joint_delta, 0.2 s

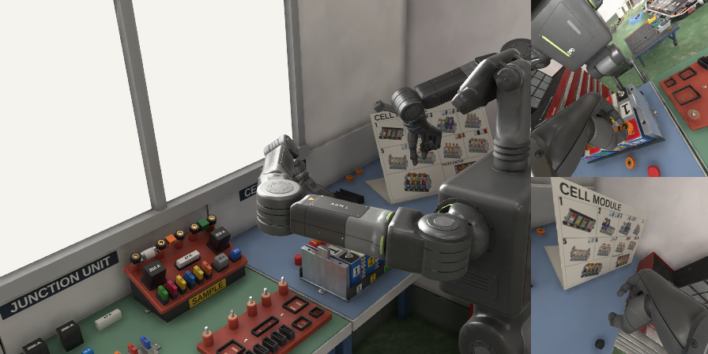R joints 140 45 -134 115 94 -101 141, 408 -331 1053, 0 0 -100, 5 -100 0, 21, tips 15 22 124, 15 72 126, 6 44 74, -10 41 66, -22 39 59. L joints 96 19 -93 69 127 -107 -116, 444 88 987, 0 -1 -100, 99 16 0, 1, tips 15 -35 124, 16 -59 125, 7 -44 74, -10 -40 66, -22 -39 59. Torso joints 288. Base. Camera -412 1020 1724, 68 -61 -41, -69 -72 -8

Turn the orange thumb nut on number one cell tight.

R499499501499501500500499t500500500i499500500m500500499r500500500l500500500 L559428391486473438224501t500500500i500499500m500500500r500500500l501500499 B500500500
